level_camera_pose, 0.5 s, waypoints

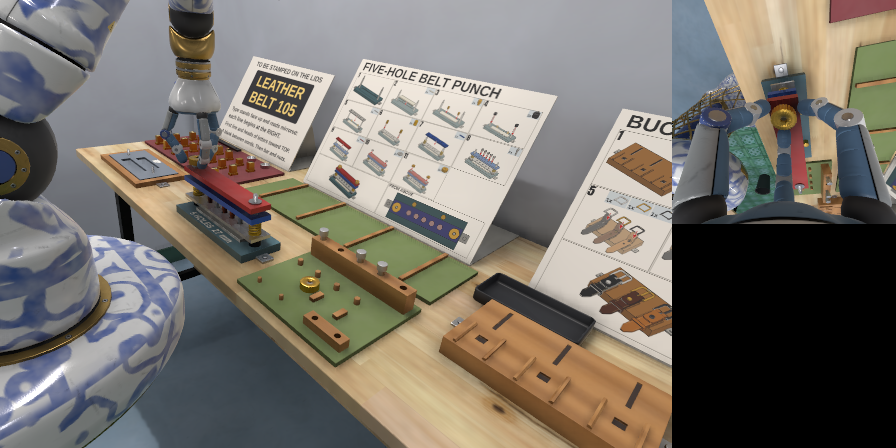R -244 270 789, 0 100 0, 100 0 6, 37, tips 0 -26 146, 23 13 146, -23 14 147. Base. Camera 386, 4 44 90, 99 -10 0
R439568447500600500600500506037t500500500i500500500m500500500 B500500500

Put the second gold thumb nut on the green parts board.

R439568447499600500554501416012t500508500i493496500m507496500
